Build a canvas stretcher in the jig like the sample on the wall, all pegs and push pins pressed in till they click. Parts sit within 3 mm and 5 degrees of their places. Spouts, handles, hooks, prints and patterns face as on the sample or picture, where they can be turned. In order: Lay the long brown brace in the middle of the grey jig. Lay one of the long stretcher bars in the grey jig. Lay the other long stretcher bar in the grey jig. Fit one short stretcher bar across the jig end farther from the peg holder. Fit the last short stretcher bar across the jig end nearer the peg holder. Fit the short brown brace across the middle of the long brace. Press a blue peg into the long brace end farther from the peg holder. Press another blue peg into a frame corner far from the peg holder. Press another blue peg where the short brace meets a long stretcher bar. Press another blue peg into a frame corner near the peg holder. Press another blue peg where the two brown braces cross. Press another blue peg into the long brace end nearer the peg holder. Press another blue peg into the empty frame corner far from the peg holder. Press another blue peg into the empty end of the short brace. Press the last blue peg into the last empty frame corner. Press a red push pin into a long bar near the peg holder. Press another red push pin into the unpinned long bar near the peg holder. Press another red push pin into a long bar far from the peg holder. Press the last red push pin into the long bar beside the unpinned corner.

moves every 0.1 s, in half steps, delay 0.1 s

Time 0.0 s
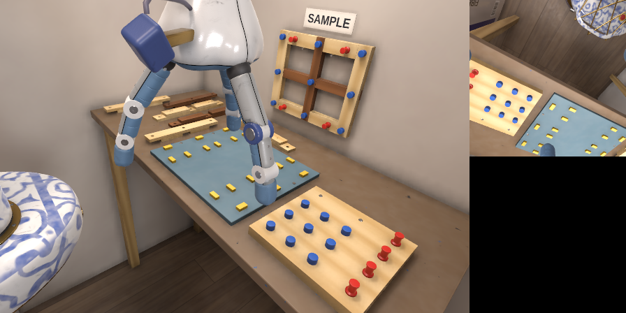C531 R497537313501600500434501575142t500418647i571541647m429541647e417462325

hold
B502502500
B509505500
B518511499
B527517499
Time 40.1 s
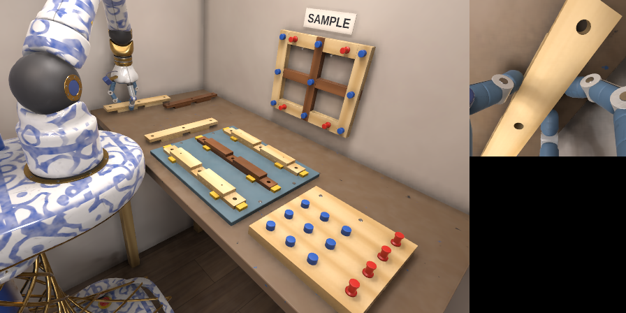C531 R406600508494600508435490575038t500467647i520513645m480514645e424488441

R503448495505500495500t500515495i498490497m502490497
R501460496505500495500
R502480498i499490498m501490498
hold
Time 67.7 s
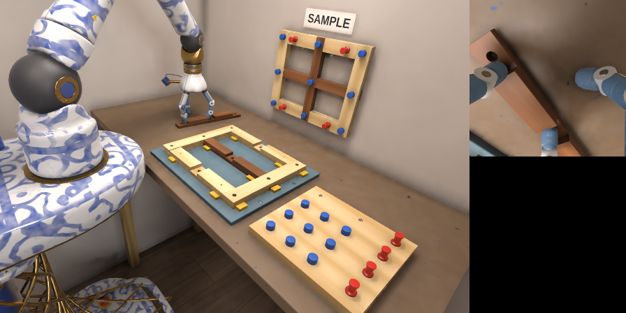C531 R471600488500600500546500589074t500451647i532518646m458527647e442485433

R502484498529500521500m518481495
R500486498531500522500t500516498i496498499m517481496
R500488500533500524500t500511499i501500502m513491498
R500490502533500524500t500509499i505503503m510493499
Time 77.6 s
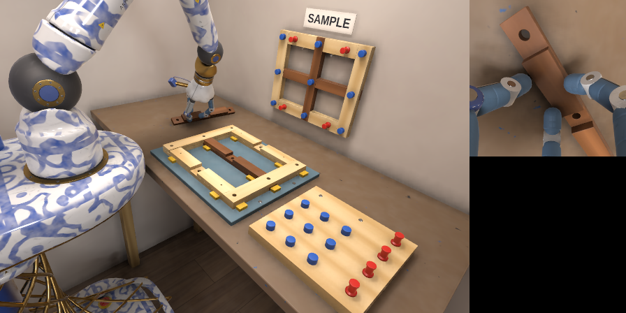C531 R473599484476590536546478586034t500474647i522513647m482516646e465483411

R506512491532498526500m490497502
R508506490532500524500m502499499e580564424
R506506491532500524500m503499498e571568426
R505506493529500521500
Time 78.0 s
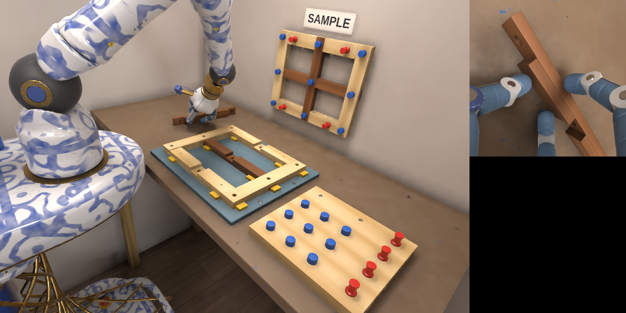C531 R474601482462575554550467580038t500474647i523513647m474513648e482493396

R505504493524500516500m502499499
R505496493m501500499
R505490493505500503500m501500500
R505482493
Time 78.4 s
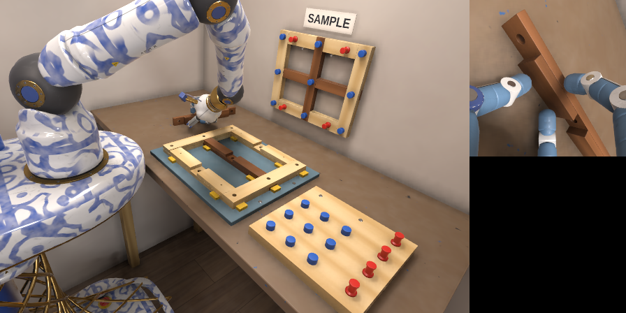C531 R474601481455562564553461575036t500474647i523513647m477513647e491504385

R505478493
hold
hold
R500500500
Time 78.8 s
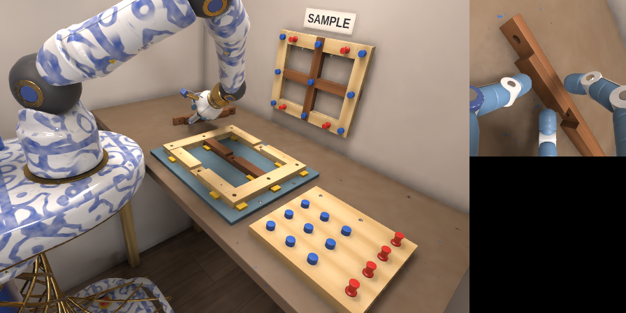C531 R475597480455561565554461575035t500474647i523513647m478513647e489501384

hold
R500496500498500498500
R497488505491500494500
R492478512482500490500
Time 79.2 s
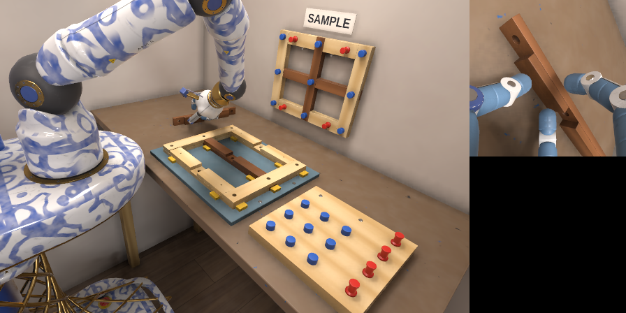C531 R475597480455562564553461575035t500474647i523513647m478513647e489501384

R488476519476500484500
R486482523474500483500
R486490521476500482500
R488500519479500486500
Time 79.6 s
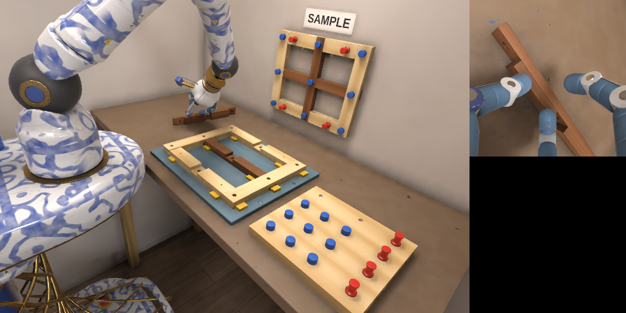C531 R473593483462576553550469581035t500474647i523513647m478513647e478489395

R492508512488500490500
R497514505
R502512498493500495500
R505508493488500492500t500499500m499500500
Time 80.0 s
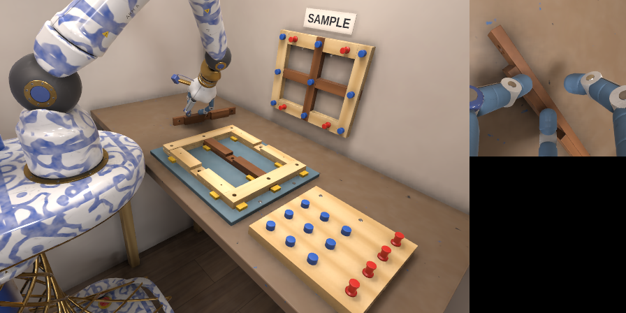C531 R472595485467582547548472583034t500476646i523513647m479513646e472485403

R505506495486500491500
R505506493486500491500t500497501
R505506493483500489500t500496501m496499501
R503506493483500489500
